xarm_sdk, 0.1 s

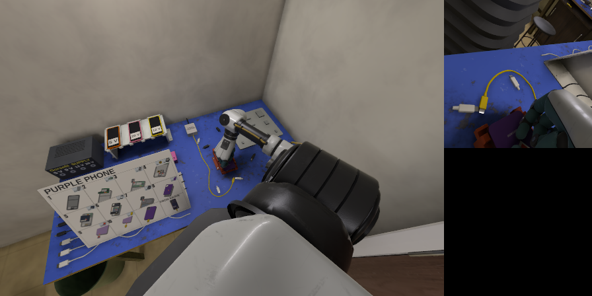R 292 -366 38, -8 -5 -100, -13 99 -4, 2, tips 18 34 106, 18 58 108, 6 44 67, -10 40 60, -21 40 54. Base. Head -47 55. Camera 40 -57 736, 39 -41 -82, -73 -68 0
arm.set_servo_cartesian([292.3, -366.2, 38.0, -177.7, -4.9, -172.6])
arm.set_gripper_position(18)
arm.move_thumb(17.7, 33.8, 106.3)
arm.move_index(18.4, 57.7, 107.6)
arm.move_middle(6.5, 43.9, 67.1)
arm.move_ring(-9.7, 39.9, 59.9)
arm.move_little(-21.3, 40.1, 54.2)
base.move(0.0, 0.0, 0.0)
head.move(-46.8, 55.1)

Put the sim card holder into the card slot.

arm.set_servo_cartesian([291.3, -366.9, 43.6, -177.7, -4.9, -172.9])
arm.set_gripper_position(4)
arm.move_thumb(18.7, 43.8, 101.3)
arm.move_index(20.4, 49.7, 103.7)
arm.move_middle(6.5, 43.9, 64.1)
arm.move_ring(-9.7, 39.9, 58.6)
arm.move_little(-21.3, 41.1, 52.2)
